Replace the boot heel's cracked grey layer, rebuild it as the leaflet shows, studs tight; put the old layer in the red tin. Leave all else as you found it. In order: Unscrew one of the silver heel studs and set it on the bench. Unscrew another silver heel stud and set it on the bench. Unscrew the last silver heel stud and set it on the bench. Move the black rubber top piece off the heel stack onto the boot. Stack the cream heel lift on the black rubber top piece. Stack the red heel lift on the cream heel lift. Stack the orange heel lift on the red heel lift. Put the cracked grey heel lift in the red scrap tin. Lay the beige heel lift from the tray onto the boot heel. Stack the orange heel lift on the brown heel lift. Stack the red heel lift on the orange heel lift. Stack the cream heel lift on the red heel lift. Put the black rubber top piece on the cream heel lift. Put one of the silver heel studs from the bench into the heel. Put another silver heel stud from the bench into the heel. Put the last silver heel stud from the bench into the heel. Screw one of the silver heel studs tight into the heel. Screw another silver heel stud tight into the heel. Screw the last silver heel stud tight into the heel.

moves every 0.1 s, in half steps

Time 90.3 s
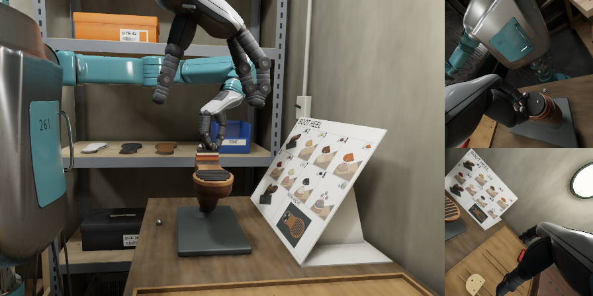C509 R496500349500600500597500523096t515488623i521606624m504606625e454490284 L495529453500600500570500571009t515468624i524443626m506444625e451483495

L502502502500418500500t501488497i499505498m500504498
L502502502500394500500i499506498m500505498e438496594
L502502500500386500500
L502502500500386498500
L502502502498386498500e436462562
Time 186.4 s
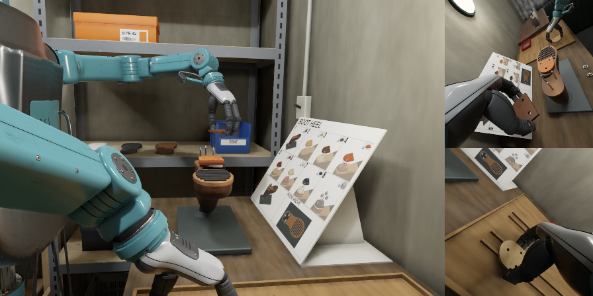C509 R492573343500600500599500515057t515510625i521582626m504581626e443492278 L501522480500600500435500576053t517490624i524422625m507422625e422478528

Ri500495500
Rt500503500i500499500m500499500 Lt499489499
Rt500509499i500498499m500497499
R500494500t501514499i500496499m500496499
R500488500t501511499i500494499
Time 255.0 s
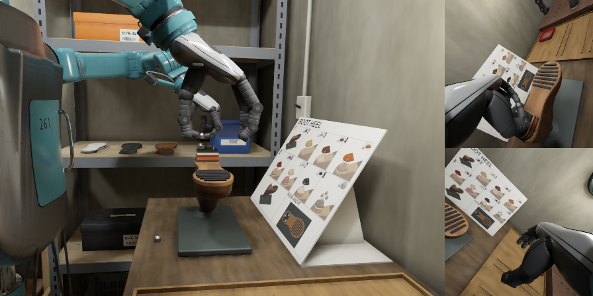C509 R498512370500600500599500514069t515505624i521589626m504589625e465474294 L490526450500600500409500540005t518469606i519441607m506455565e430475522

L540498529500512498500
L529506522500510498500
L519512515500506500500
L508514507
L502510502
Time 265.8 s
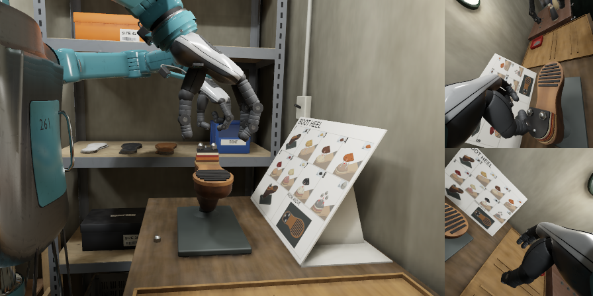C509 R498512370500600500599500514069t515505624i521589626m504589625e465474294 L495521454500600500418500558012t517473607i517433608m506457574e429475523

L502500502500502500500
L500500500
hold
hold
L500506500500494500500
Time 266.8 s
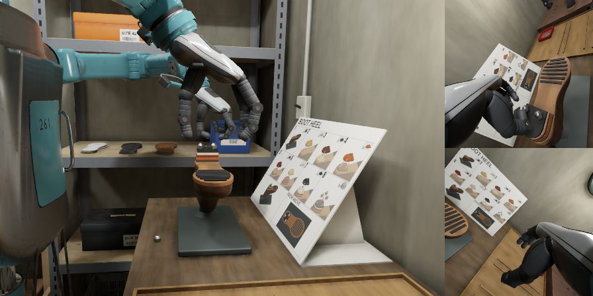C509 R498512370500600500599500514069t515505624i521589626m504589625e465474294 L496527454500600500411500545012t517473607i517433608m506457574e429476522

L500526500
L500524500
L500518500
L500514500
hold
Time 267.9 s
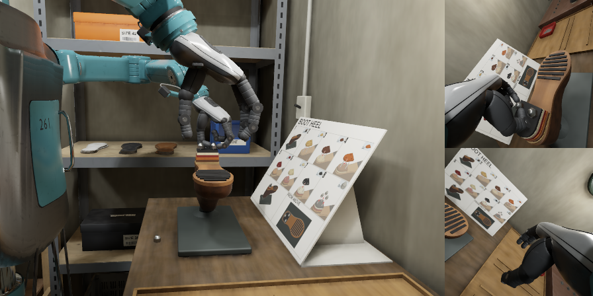C509 R498512370500600500599500514069t515505624i521589626m504589625e465474294 L496533454500600500409500542006t517469607i518438608m506457574e430479522

Lt500503500i501505500
Li500503500
Lt500499499i500501499m500500499
Lm500500497
Lt500496499i500502499
Lt500498499m500500497
Lm500500497
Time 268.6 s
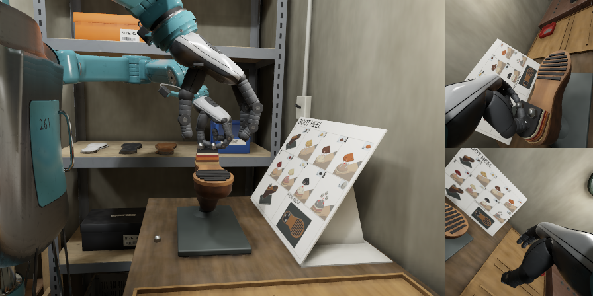C509 R498512370500600500599500514069t515505624i521589626m504589625e465474294 L496533454500600500409500542005t517469606i518441608m507457571e430479522

hold
hold
L500500500500534500500m500499499e496490502
L500502500500568500500
L502500500500580500500
L500500498500582500500t500498500i500503498e515518489
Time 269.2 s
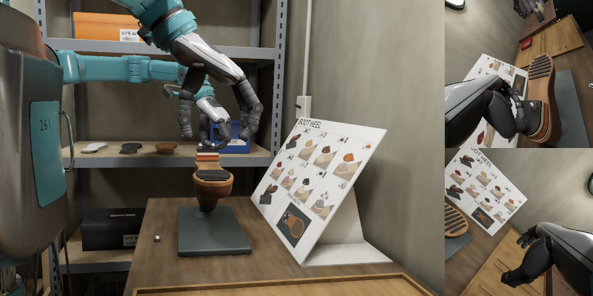C509 R498512370500600500599500514069t515505624i521589626m504589625e465475294 L496533454500600500432500573005t517469606i518441608m507456568e430479522

L500500496500586500500i501504498m500500499
L500500496500592500500t500498500m500500498
L498500496500598500500t500498499i501505498e551524451
L498500496500600500500m500500498
L498500498500600500500m500500498
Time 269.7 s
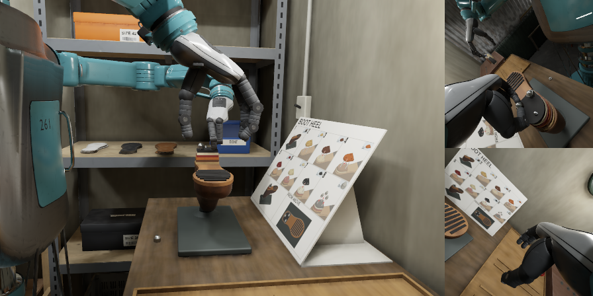C509 R498512370500600500599500514069t515505624i521589626m504589625e465474294 L496533453500600500509500600004t518468606i518441608m507456566e441485512

L496500498500600500500e561502416
L496500498500588500500
L496500498500552500500
L498500500502518500500
L498500500
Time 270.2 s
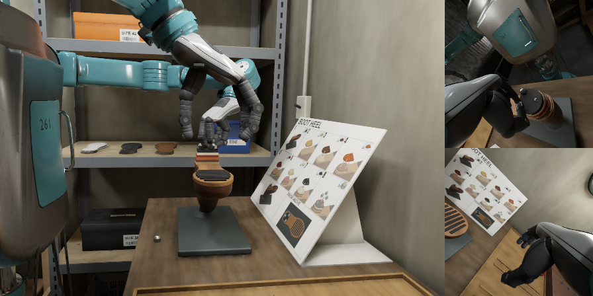C509 R498512370500600500599500514069t515505624i521589626m504589625e465474294 L496533453499600499564502577004t518468607i518441608m507456565e451486497

hold
L498500500502500498500i500503499
Lt500499500i500501500
Lt500501500i500499500
Lt500502500i500498500
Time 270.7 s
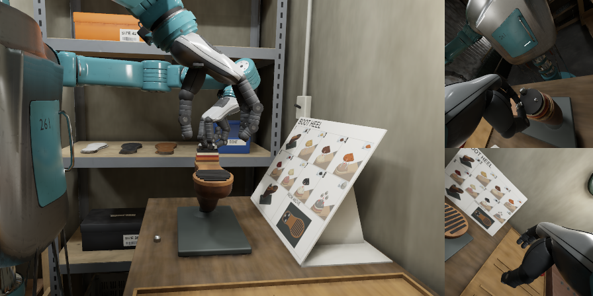C509 R498512370500600500599500514069t515505624i521589626m504589625e465474294 L496533453500600499564501577005t518468607i518441609m507456565e451486497

Lt500503500i500498499
Lt500503500i500497499
Lt499506501i499493500m500500502
Lt499505499i499494500m500501505
Lt500501499m500501507
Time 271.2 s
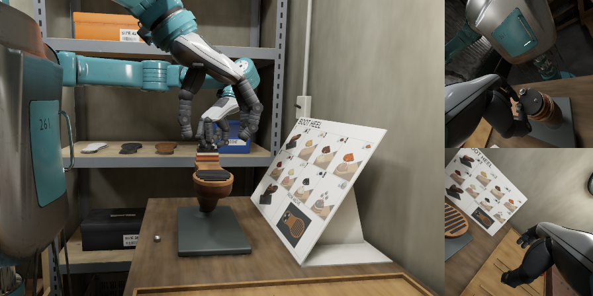C509 R498512370500600500599500514069t515505624i521589626m504589625e465474294 L495533453500600500564500577015t517475607i517434608m507456567e450485497

Lm500500506
Lm500500504
L500494500t500499500
L500488500m500500502
L500480500
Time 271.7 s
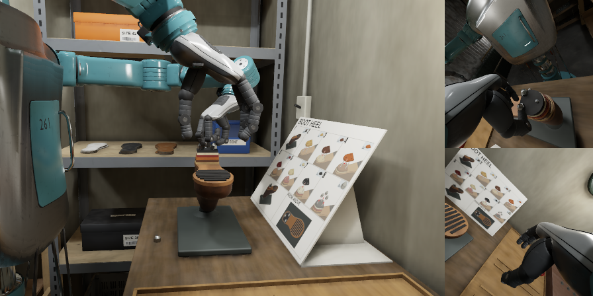C509 R498512370500600500599500514069t515505624i521589626m504589625e465474294 L495531453500600500564500577014t517474606i517433608m507457574e450485497

L498474498500496500500
L493472492500486500500
L485478483500472500500e484484531
L474488470500454500500
L465496460500440500500
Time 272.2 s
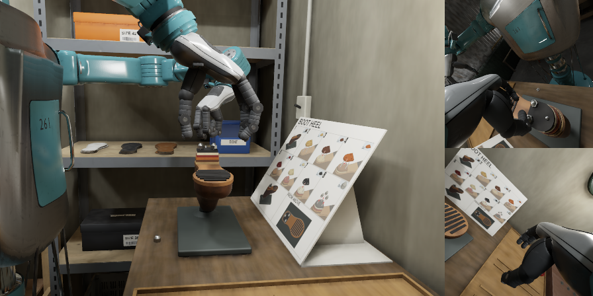C509 R498512370500600500599500514069t515505624i521589626m504589625e465474294 L492526448500600501542499591014t517473606i517433608m507457574e447482504

L459502455498434500500
L459508453500430500500e457490553
L459514453500428500500e461482545
L459518453498428500500e468474532
L461522456498432500500
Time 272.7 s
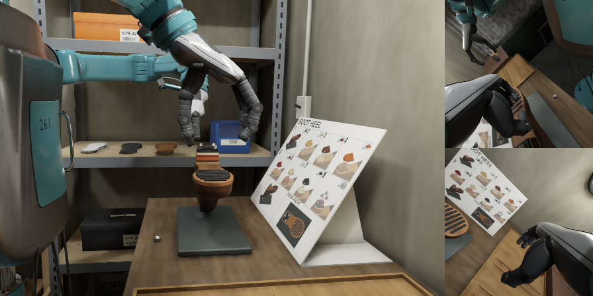C509 R498512370500600500599500514069t515505624i521589626m504589625e465475294 L481529436500600501479499598014t517473606i517433608m507457574e437478516

L465524458498434500500
L465530460498436500500
L467532462498438500500e511496489
L468536466498436500500e523522480
L470542466500430498500
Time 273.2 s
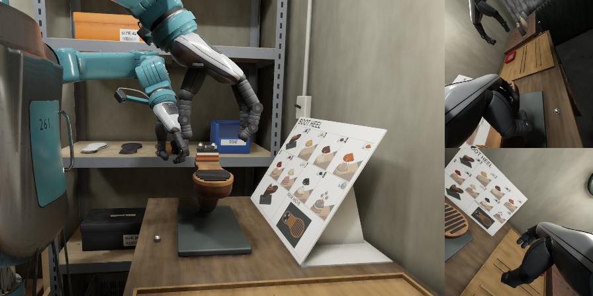C509 R498512370500600500599500514069t515505624i521589626m504589625e465474294 L472538426499600501429499570014t517473606i517433608m507457574e438475514

L476548467500428498500
L480550469498428498500
L482554475498428498500
L483558481500426498500e543566415
L487560487500428500500e533564416
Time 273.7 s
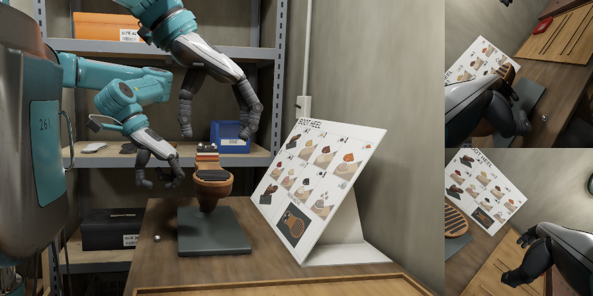C509 R498512370500600500599500514069t515505624i521589626m504589625e465474294 L466552419500600499401500511014t517473606i517433608m507457574e450491497

L491560491502432500500e523564420
L496556494502440500500
L498548496500450500500
L498538500500466500500
L498530500502484500500
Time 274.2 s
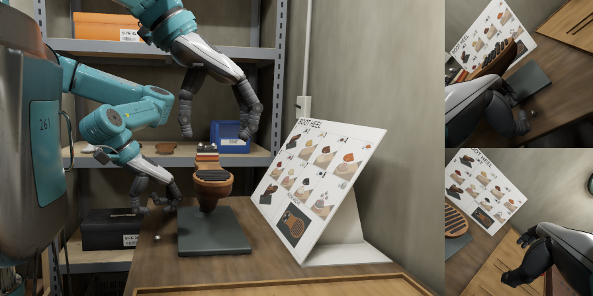C509 R498512370500600500599500514069t515505624i521589626m504589625e465474294 L465565418500600500405500468014t517473606i517433608m507457574e453506482

L500522500
L500516500
L500510502
hold
hold
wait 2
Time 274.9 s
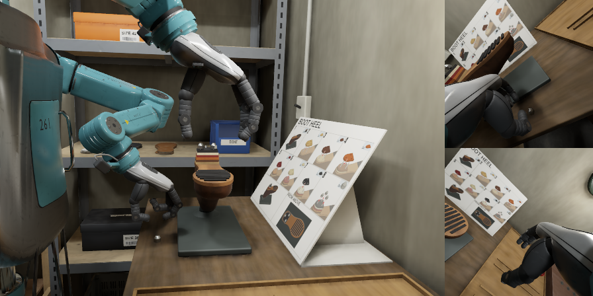C509 R498512370500600500599500514069t515505624i521589626m504589625e465474294 L465568418500600500406500467014t517473606i517433608m507457574e452508481

L502502500500504500500
L504506502500512500500
L506516504498522500500
L504524504498528500500e498486524
L502528502500532500500
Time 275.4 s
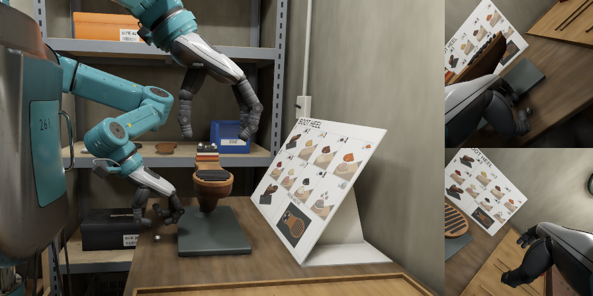C509 R498512370500600500599500514069t515505624i521589626m504589625e465475294 L466572419500600500401500484014t517473606i517433608m507457574e452507485

L500528500500534500500
L500526500500526500500
L500524500500514500500
L500522498
L502520500e490522505
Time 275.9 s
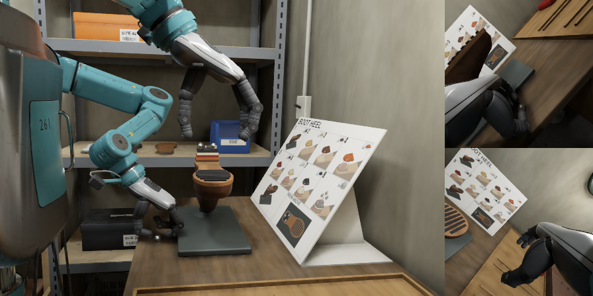C509 R498512370500600500599500514069t515505624i521589626m504589625e465475294 L466578419500600500400500500013t517473606i517433608m507457574e450507488

L500518500e488526507
L500514502e488522507
L502510502
hold
Lt500495500i500504501
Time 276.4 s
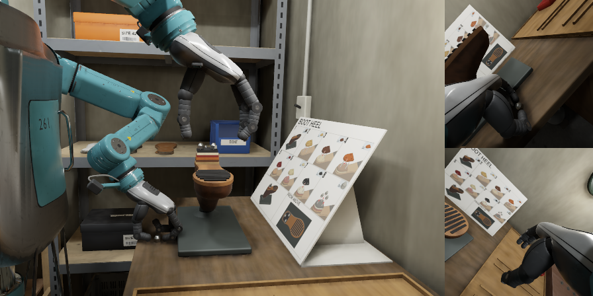C509 R498512370500600500599500514069t515505624i521589626m504589625e465474294 L466580419501600500400501500012t517473606i518435607m507457574e448511489

L504506502500500502500
Li500504501
Lt500497500i500505500
Lt501500500
Lt500501499i500501499m500500499
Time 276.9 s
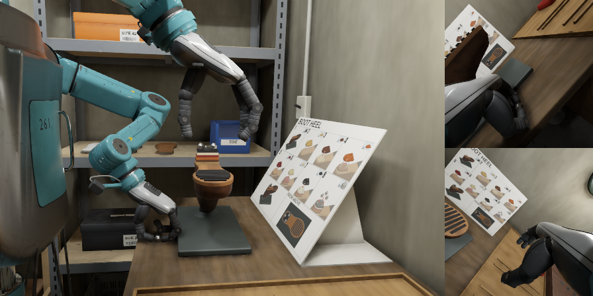C509 R498512370500600500599500514069t515505624i521589626m504589625e465474294 L467580419501600500400501500005t518469607i518441608m507457574e448511489

L498504502t500498498i500502498m500500497
hold
Lt500496499i500503499m500500497
Lm500500497
Lt500498499m500500497
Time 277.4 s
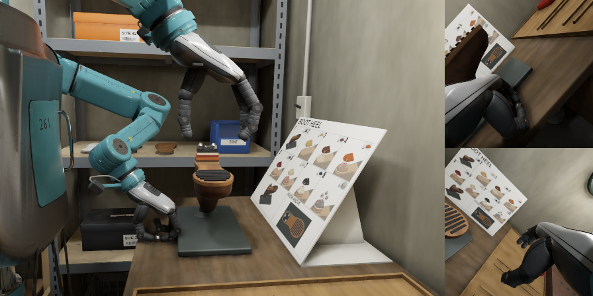C509 R498512370500600500599500514069t515505624i521589626m504589625e465474294 L466580419500600500400500500004t518468606i518440607m507457570e448511489

Lm500500497
hold
Lm500500497
hold
L500500502
L500496502m500499498
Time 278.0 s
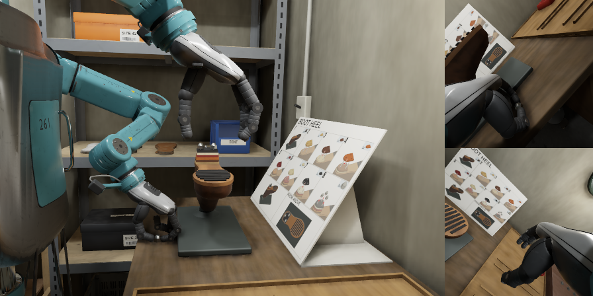C509 R498512370500600500599500514069t515505624i521589626m504589625e465474294 L466580419500600500400500500004t518468606i518440608m507456566e448511489

L500490500
L500484500
L500480500
L502478500500498500500
L502474500500496500500
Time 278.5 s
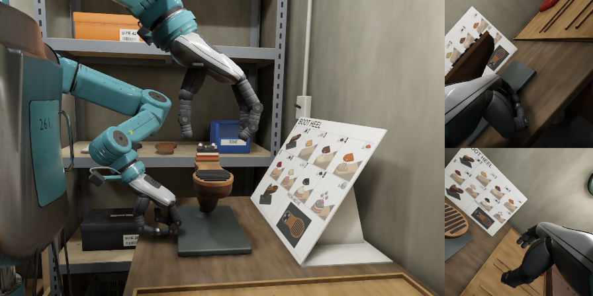C509 R498512370500600500599500514069t515505624i521589626m504589625e465474294 L467575419500600500400500499005t518468606i518440608m507455564e449509490

L500466500500492500500
L500456502500490500500
L502446504500488500500e510474497
L505436510500484500500e512468497
L507426514500480500500e510466499
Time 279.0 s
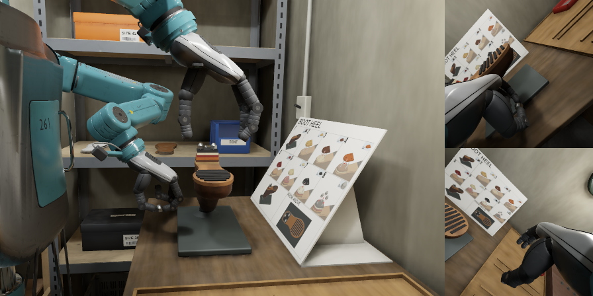C509 R498512370500600500599500514069t515505624i521589626m504589625e465474294 L467561420500600499401500487005t518468606i518440608m507456564e451504489

L511418521500478500500e508462505
L516412529500478502500e509438511
L523414539502476502500e507410518
L527418548502476500500e499388522
L532426558500476500500e484398537
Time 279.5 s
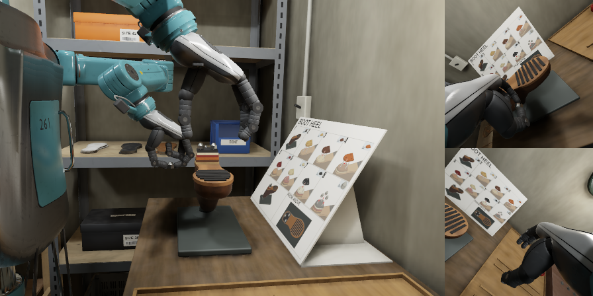C509 R498512370500600500599500514069t515505624i521589626m504589625e465474294 L473539430500600500406500466005t518468606i518440608m507455564e452485493

L536434566500476500500e475432546
L541444572500474500500e471460548
L541456576500476502500
L543466573502478500500
L539478570502480500500
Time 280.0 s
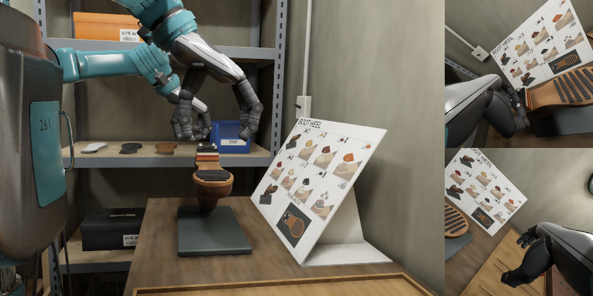C509 R498512370500600500599500514069t515505624i521589626m504589625e465475294 L483527449500600500415500447005t518468606i518440608m507455564e444474506

L534488562500482500500
L530496554500486500500
L525504542502488500500
L518508531502490500500
L511510519
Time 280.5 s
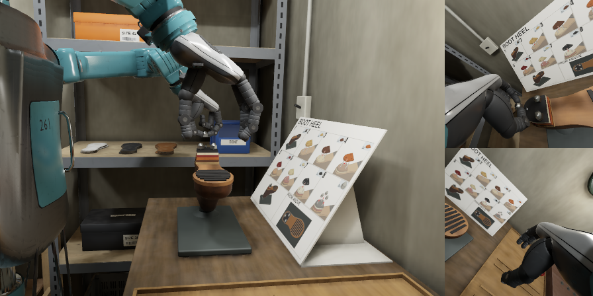C509 R498512370500600500599500514069t515505624i521589626m504589625e465475294 L490526461499600500422499438005t518468606i518440608m507455564e440474512

L505510510500498498500
L500508502
hold
L500502498
hold
hold
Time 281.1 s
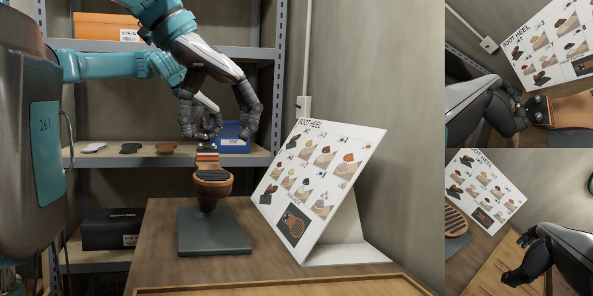C509 R498512370500600500599500514069t515505624i521589626m504589625e465475294 L490528462500600500422500437005t518468606i518440608m507455564e440475512

hold
L502506498
L502514496
L502516496e505500492
L500514498
L500510500500498500500
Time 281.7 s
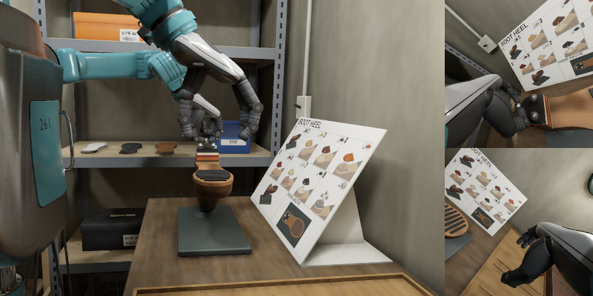C509 R498512370500600500599500514069t515505624i521589626m504589625e465474294 L491531461500600500422500437005t518468606i518440608m507455564e440476512

L500510500
L500506500
L500504500
hold
hold
